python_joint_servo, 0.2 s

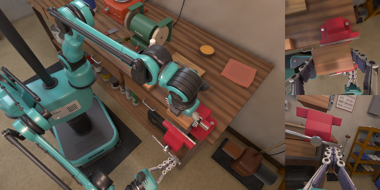R joints -21 80 116 90 73 90, 711 337 20, -6 100 0, 100 6 0, 0. L joints 18 33 90 -15 89 -95, 606 438 154, -6 25 -97, 97 23 0, 99. Torso joints 25. Camera 779 168 730, -47 27 -84, 52 85 -2
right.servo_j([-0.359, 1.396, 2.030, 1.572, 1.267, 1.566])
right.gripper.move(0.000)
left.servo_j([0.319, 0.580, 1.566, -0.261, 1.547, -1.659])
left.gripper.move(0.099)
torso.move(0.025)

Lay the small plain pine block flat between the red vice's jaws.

right.servo_j([-0.359, 1.394, 2.032, 1.573, 1.267, 1.565])
left.servo_j([0.314, 0.675, 1.538, -0.262, 1.547, -1.654])
left.gripper.move(0.089)
